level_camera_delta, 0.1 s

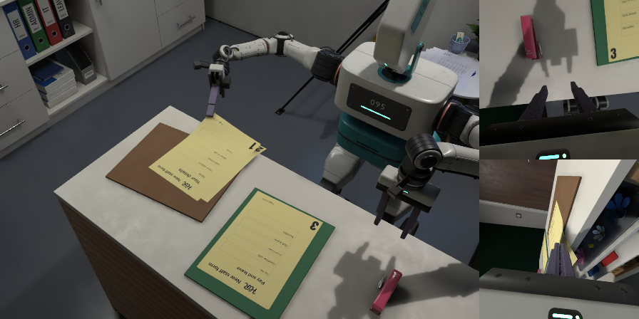R -113 988 1138, -15 27 -95, 4 96 27, 2. L 372 948 654, -5 100 -6, -81 0 59, 60. Base. Camera 1026, -1 73 69, 100 1 0

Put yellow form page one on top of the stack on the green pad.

R509499477517499498498 L500500500 B500500500
